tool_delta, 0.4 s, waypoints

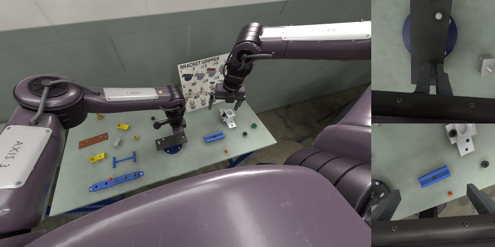R 174 445 377, 0 100 0, 100 0 -4, 110. L -44 594 310, 0 100 -1, -29 1 96, 8. Base. Camera 678, 0 84 54, 100 0 0

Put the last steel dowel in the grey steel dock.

R500500500500500500500 L500500508500500500492 B500500500
